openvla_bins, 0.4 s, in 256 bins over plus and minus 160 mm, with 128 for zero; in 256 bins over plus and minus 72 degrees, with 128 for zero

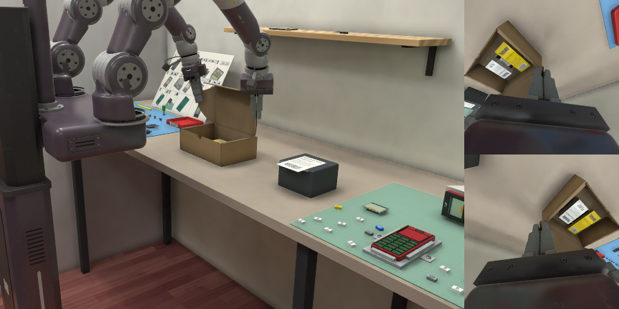R 74 -125 1374, 2 86 52, -100 0 4, 6. L -115 -198 1592, 22 94 28, 18 -32 93, 6. Base. Camera 1306, 2 -95 -30

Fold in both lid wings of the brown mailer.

99 125 137 129 185 148 48 130 138 100 127 71 110 48 128 128 128
